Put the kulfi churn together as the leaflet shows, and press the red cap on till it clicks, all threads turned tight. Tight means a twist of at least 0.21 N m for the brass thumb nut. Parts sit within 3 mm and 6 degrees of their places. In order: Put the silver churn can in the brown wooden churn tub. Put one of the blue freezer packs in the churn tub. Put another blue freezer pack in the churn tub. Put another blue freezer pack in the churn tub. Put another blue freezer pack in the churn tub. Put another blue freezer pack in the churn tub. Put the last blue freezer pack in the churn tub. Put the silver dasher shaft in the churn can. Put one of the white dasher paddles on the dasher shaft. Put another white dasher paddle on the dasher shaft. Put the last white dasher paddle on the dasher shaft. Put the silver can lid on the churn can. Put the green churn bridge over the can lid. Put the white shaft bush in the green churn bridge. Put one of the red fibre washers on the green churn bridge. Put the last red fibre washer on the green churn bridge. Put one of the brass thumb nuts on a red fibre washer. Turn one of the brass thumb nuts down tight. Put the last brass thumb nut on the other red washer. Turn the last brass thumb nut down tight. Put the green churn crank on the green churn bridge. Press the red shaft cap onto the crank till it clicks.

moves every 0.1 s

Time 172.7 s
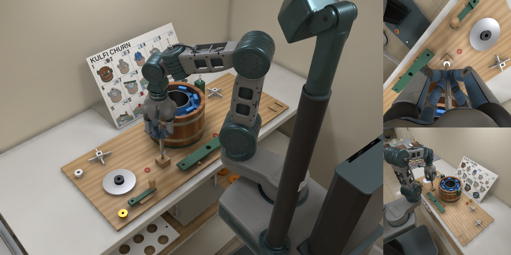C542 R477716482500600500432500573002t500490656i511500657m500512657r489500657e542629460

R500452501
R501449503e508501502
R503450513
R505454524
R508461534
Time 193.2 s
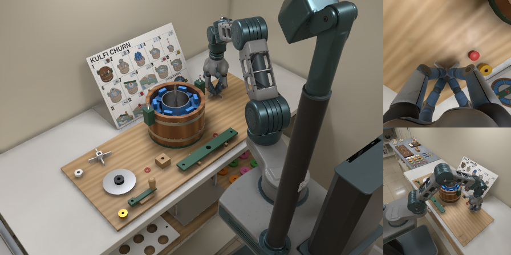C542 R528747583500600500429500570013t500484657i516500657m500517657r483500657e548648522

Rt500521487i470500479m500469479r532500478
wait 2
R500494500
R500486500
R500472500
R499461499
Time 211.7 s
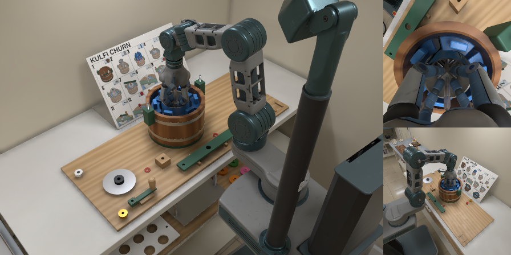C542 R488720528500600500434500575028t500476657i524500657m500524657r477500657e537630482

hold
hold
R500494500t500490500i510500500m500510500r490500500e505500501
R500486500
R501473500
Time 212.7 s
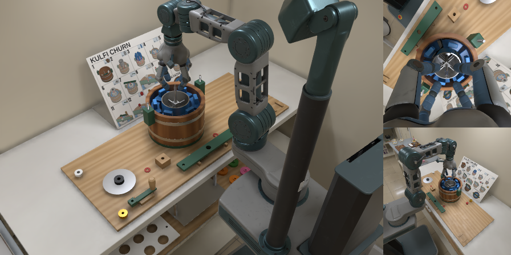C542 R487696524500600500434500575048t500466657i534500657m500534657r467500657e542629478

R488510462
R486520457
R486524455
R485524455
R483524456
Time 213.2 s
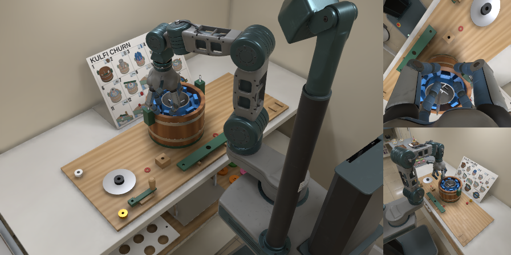C542 R479707501500600500434500575048t500466657i534500657m500534657r466500657e542629469

R481525457
R478525459
R475525461
R472525463
R469524465
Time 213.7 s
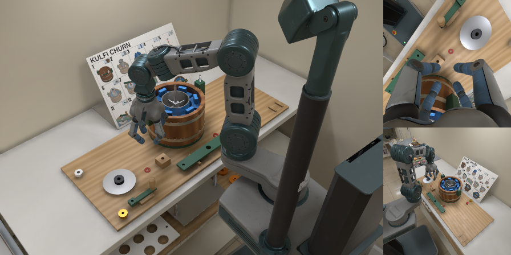C542 R466721480501600500434500575048t500466657i534500657m500534657r466500657e532629463

R467524467500501501500
R465524468
R464524469
R464524471
R467523474
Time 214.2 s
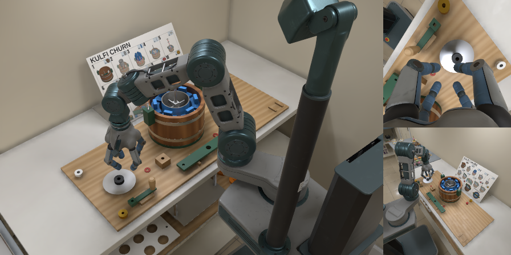C542 R449733465501600500435500576048t500466657i534500657m500534657r466500657e512633458

R472521477
R483518487
R494515496
R500508501
hold
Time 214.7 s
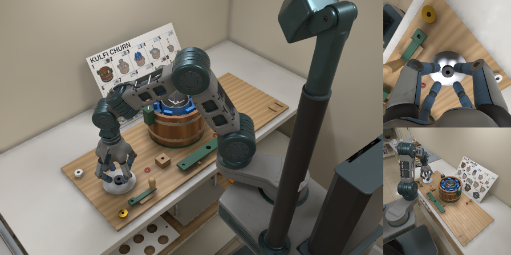C542 R441742459500600500435500576048t500466657i534500657m500534657r466500657e502638455

hold
R499506501
R498513502
R498516502
R500514501
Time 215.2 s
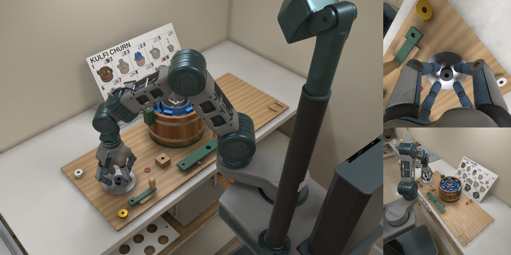C542 R440747460500600500434500576048t500466657i534500657m500534657r466500657e499639456

R501508500
hold
hold
R500500500t500505500i495500500m500494500r506500500
Rt500511500i488500500m500488500r512500500
Rt500511500r512500500
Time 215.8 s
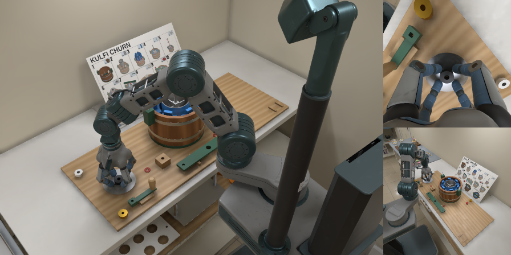C542 R440748460500600500434500576035t500473657i527500657m500527657r473500658e498640456

Rt500506500i495500500m500495500r505500500
Rt500507496i489500494m500488494r513500494
Rt500517491i474500485m500474485r527500484
Rt500525485i462500474m500462474r539500473
hold
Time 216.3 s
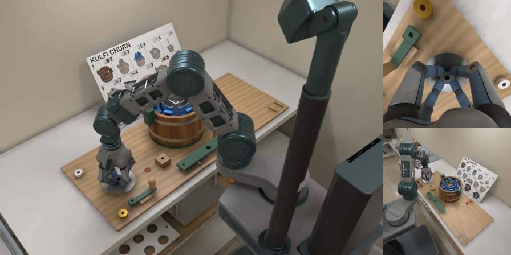C542 R440748460500600500434500576025t500478656i522500656m500522656r478500656e498640456

Rt500519490i470500482m500470482r531500481
Rt500518490i471500482m500471482r530500481
Ri471500483
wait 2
R500493500
R500484500
R501471500
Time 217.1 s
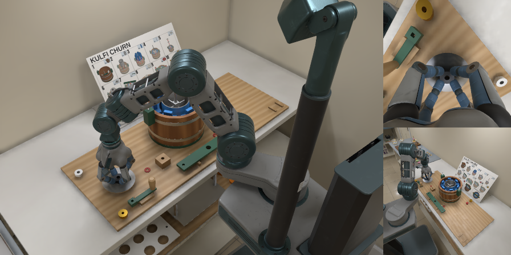C542 R440746460500600500434500576025t500477655i522500656m500522656r478500656e500639456

R501459501
R503451505t500521489i467500479m500467478r534500478
R507448510t500523486i463500475m500463474r538500473
R513452520t500526484i460500471m500460470r541500469
R518457528
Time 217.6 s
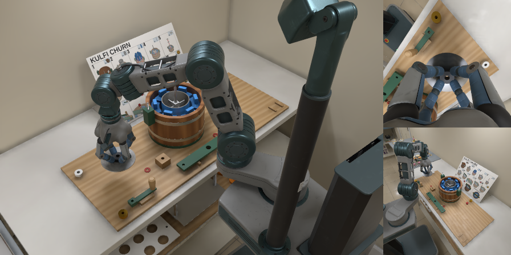C542 R443721464499600500434499575025t500478655i522500656m500522656r478500656e512633457

R522461533
R523463535m500460470
R524464535
R524465536
R525467537
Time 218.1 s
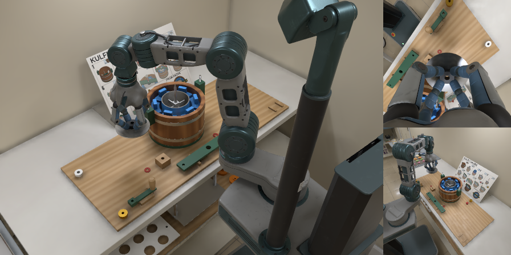C542 R454703480499600500434499575025t500478655i522500656m500522656r478500656e526630462

R526470539
R527475542
R528480543
R530486544
R531490545
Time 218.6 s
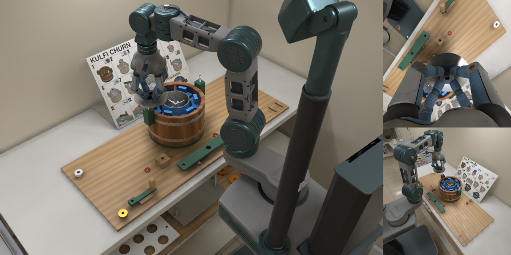C542 R471689503500600500434500575025t500478655i522500656m500522656r478500656e534629469

R531494546
R530497545
R528500543
R525501537
R516507523
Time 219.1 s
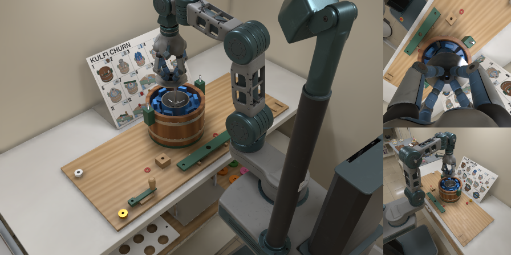C542 R485688525500600500434500575025t500478655i522500656m500522656r478500656e539630478

R506511508
R500508500
hold
hold
R500503499
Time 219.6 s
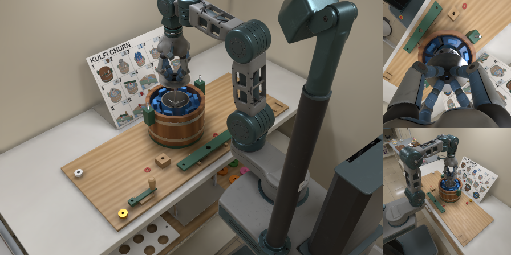C542 R488691528500600500434500575025t500478655i522500656m500522656r478500656e540630478

R500506499
R500508500
R500509500
R501509500
R500506500
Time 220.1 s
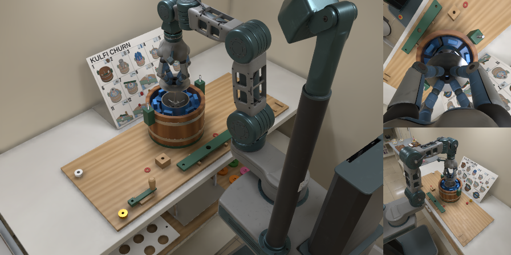C542 R488695528500600500434500576025t500478655i522500656m500522656r478500656e540630478

R500503500
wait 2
Rt500525486r541500469
hold
R501502500
R501507500
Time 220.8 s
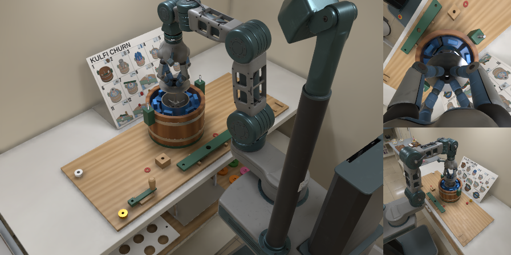C542 R488697528500600500434500576025t500478655i522500656m500522656r478500656e540630478

R500515500
R500525500
R500528500
R501526500
R500520500
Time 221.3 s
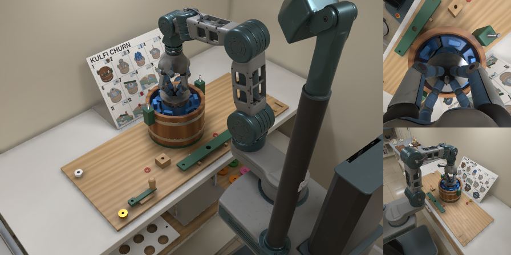C542 R488707528500600500434500576025t500478655i522500656m500522656r478500656e539630479

R500515500
R500509500
hold
hold
R500500499t500519490i468500480m500468479r533500479
Rt500507497i488500494m500488494r512500494
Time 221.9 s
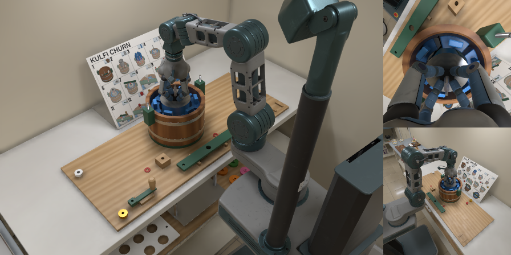C542 R488713528500600500435500576025t500477655i522500656m500522656r478500656e539630480

Rt500499500i501500500m500501500r499500500
R500500500t500497500i503500500m500503500r497500500
Rt500495500i505500500m500505500r495500500
Rt500493500i507500500m500507500r492500500
Rt500494501i507500501m500507501r491500501
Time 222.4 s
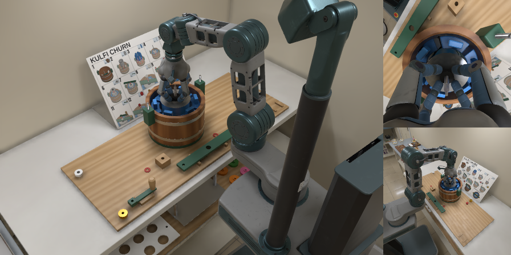C542 R488713528500600500434500576039t500471656i529500656m500528656r472500656e539630480

Rr491500501
Rt500498501r493500501
Rt500499501i502500501
Ri501500500m500499500r498500500
Rt500503499i494500498m500493498r507500498
Rt500507497i487500495m500487495r515500495
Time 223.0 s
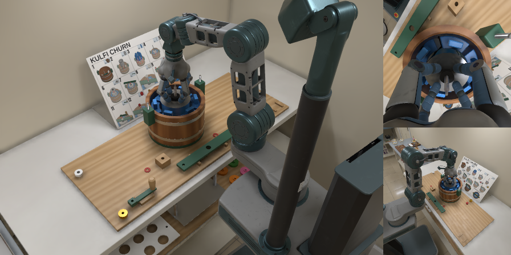C542 R488713528500600500434500576042t500469657i531500657m500530657r465500657e539630480

Rt500499501i501500501m500502501r502500501
hold
Ri509500503m500510503r493500503
R500497500t500483501i517500501m500517501r484500501
R500492500t500479500i517500500m500516500r483500500
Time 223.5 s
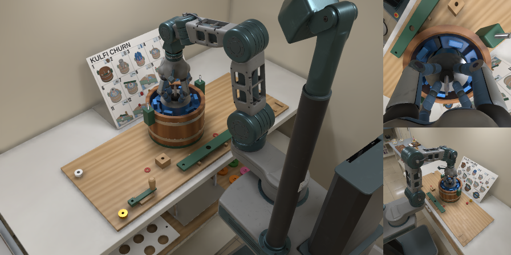C542 R488713528500600500434500576049t500466658i534500657m500534658r466500657e539630480

R500480500t500484500i513500500r487500500
R500467500t500496500i506500500m500506500r494500500
R503462498500502500500
R507464493499505500500
R516480484499508499500
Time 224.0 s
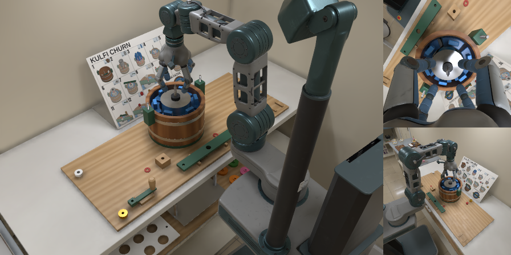C542 R489697527499600500437500578074t500453658i546500657m500546658r454500657e541629477

R526502473500510499500t500501500
R532516466500512500500
R533519465500513500500
R533520466499513499500e533507470
R533520465499512499500e533510470
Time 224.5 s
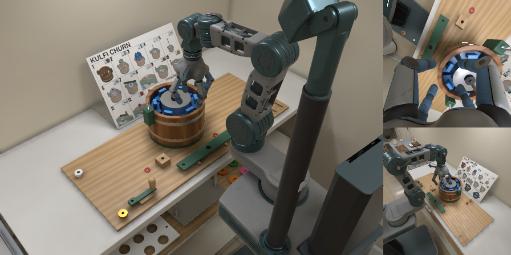C542 R504703510500600501455499589073t500454658i546500657m500546658r454500658e557630461

R534519465499512500500e533514468
R533519465499513500500
R526517474499511499500
R514511486499506499500
R506507494499503499500
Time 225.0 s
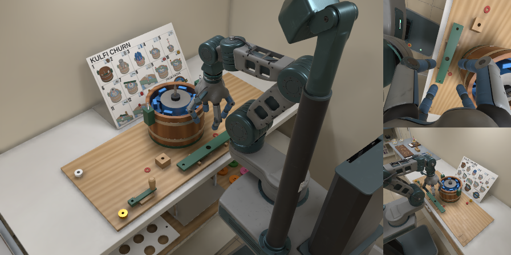C542 R518712496499600501473499596073t500454658i546500657m500546658r454500658e571638446

R503507496499503499500
R503506496500503500500
R503506497500502500500
R503506499500503500500e514500515
R502507499500503500500e529497537
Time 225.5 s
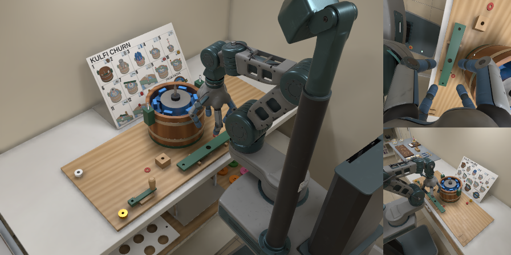C542 R520716494500600500478500598073t500454658i546500657m500546658r454500658e574639447

R505507497500503500500e537495548
R506506495e530494542
R504506494499502500500e520493532
R503508496499503501500e512492526
R500523500500507501500e499486530
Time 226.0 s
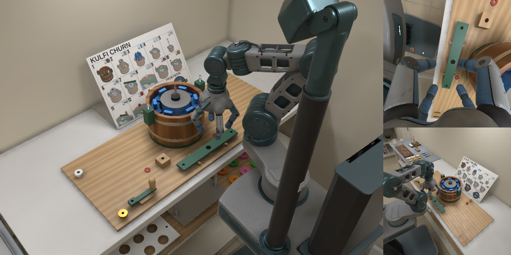C542 R522719492500600500484500599073t500454658i546500657m500546658r454500658e587636467

R496539504500511500500e480480530
R492545508499512500500e466483523
R490541510499511501500e462490517
R492529508500507501500e471496512
R496518505501504501500e483499507
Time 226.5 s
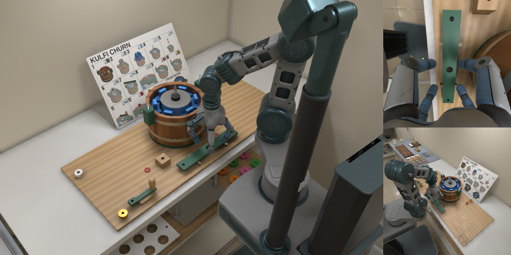C542 R519739495501600499502501600073t500454658i546500657m500546658r454500658e572629479

R498509502
hold
hold
hold
R500503500
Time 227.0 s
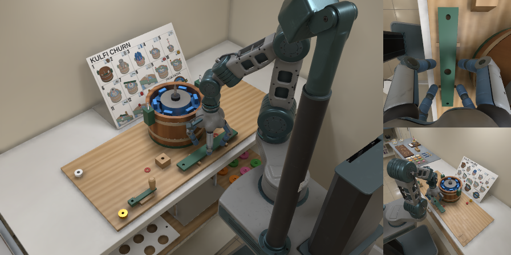C542 R518742496500600500504500600073t500454658i546500657m500546658r454500658e570629480

R499507501
R499512501
R499515501500501500500e488502508
R500514500e491503508
R501509500
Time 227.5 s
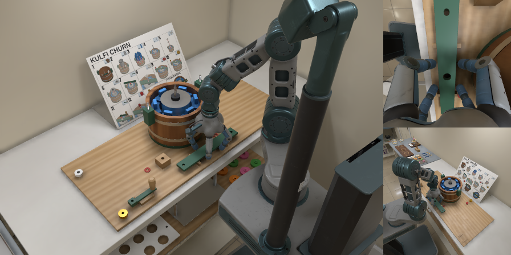C542 R518748496501600500505500600073t500454658i546500657m500546658r454500658e565630482

R500504500
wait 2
R500500500
hold
Rt500512500i488500500m500488500r512500500
hold
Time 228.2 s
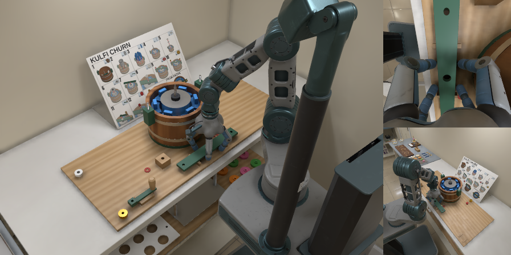C542 R518749496500600500504500600070t500456658i545500658m500545658r455500658e564630483

Rt500513500i488500500m500488500r512500500
Rt500506498i492500498m500492498r507500498
Rt500518492i474500489m500473489r526500489
Rt500529485i457500477m500457476r542500477
Rt500533483i453500472m500453472r546500473
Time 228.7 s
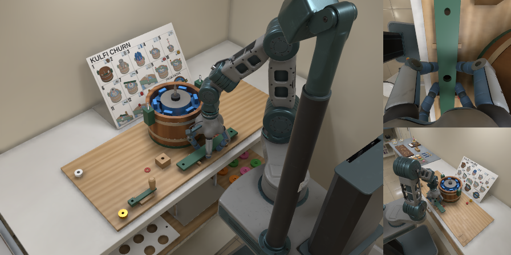C542 R518749496500600500504500600054t500464657i537500657m500537657r464500657e564630483

Rt500531485
Rr544500474
Ri455500473
hold
R500498500
R500493500
R500485500
R500471500
R500457500
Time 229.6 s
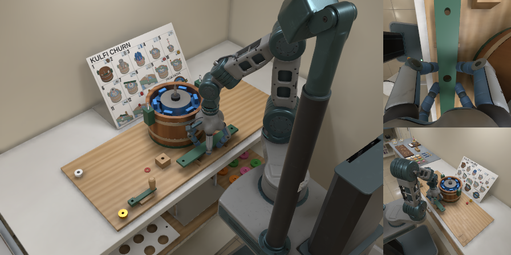C542 R518743496500600500504500600054t500464656i537500657m500537657r464500657e570629481

R500449500e535499495
R499446501
R495446505
R487448512
R479454520
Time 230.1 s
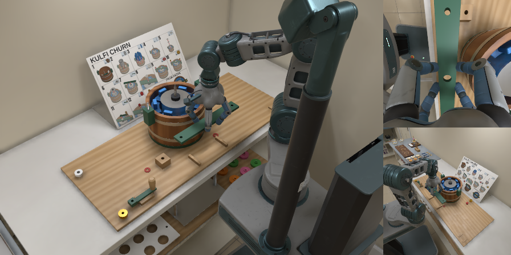C542 R515715499500600500504500600054t500464656i537500657m500537657r464500657e582629479

R474461527500501500500
R468469532
R465475535
R465478537
R465480537
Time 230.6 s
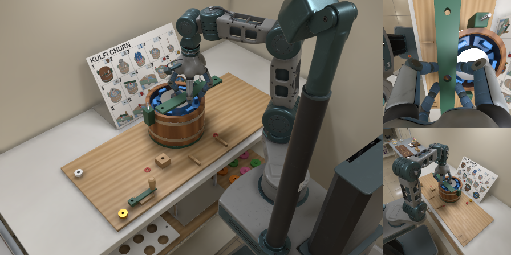C542 R501700514500600500505500600054t500464656i537500657m500537657r464500657e565630485

R466482534
R470485530500501500500
R482496518
R493507507
R499507500
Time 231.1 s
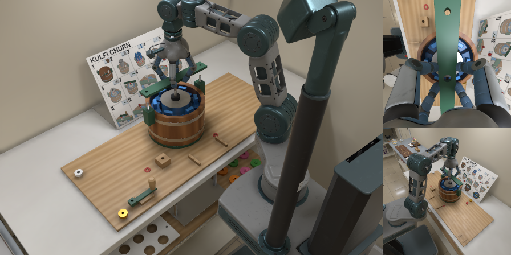C542 R488695528500600499506501600054t500464656i537500657m500537657r464500657e549633492

hold
R500500500
hold
Rt500530486m501454472
R500502499
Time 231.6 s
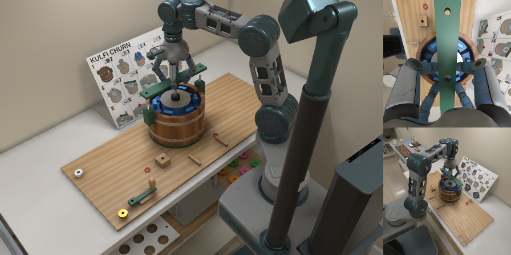C542 R488696528500600500506500600054t500464656i537500657m500537657r464500657e550633492

R500507499
R500512500
R501516500
R501516500
R501512500
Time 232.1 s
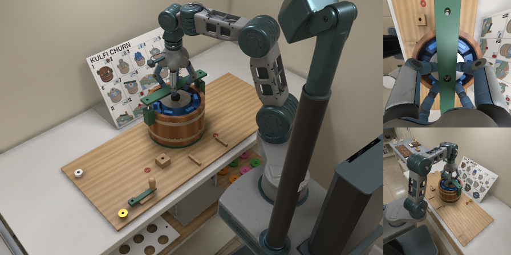C542 R488703528500600500506500600054t500464656i537500657m500537657r464500657e550633492

R500507500
Ri454500472m501454472
Rm501454472
Rm501454472
Rm501454472
R500500499t500529486m501454472
R500505499m501454472
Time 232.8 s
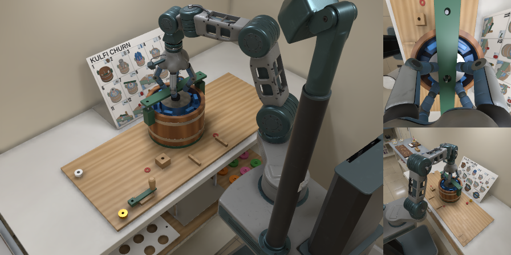C542 R488705528500600500506500600054t500464656i537500657m500537657r464500657e550634492

R500509500m502454471
R500511500m502454471
R500510500m502454472
R501506500m502454472
R501502500m502454472
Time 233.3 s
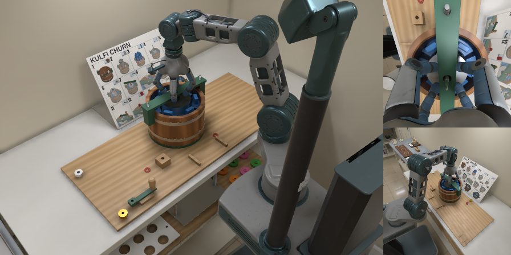C542 R488710528500600500506500600054t500464656i537500657m500537657r464500657e549634493

Rm502454472
Rm502454472
Rt500529487m502454472
R500500500t500515494i474500489m501474489r524500490
Rt500500499i501500500m500501500r501500500
Rt500498500i502500500m500502500r498500500
Rt500496500i504500500m500504500r496500500
Rt500494501i506500500m500506500r493500500
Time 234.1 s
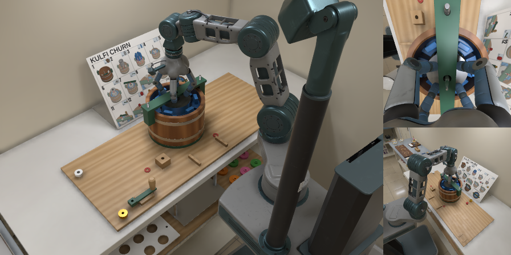C542 R488710528500600500506500600060t500461657i540500657m500540657r461500657e549634493

Rt500493501i507500500m500507500r493500500
Rt500494501r494500500
Rt500498500i502500500m500502500r498500500
hold
Ri499500500m500499500
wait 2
R500494500t500512500i488500500m500488500r511500500
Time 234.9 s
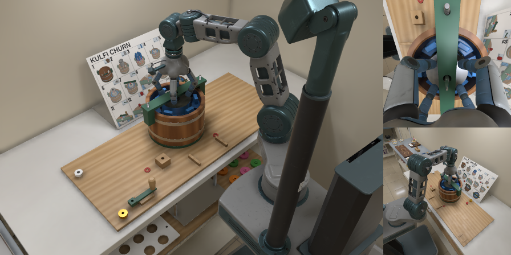C542 R488710528500600500506500600072t500454657i546500657m500546657r454500657e549634493

R500486500r512500500
R500474500t500512500i488500500m500488500r512500500
R498465498t500503498i494500497m500494497r506500498
R490467492t500506498i490500497m500490497r509500497
R480477485t500501500i498500500m500498500r502500500
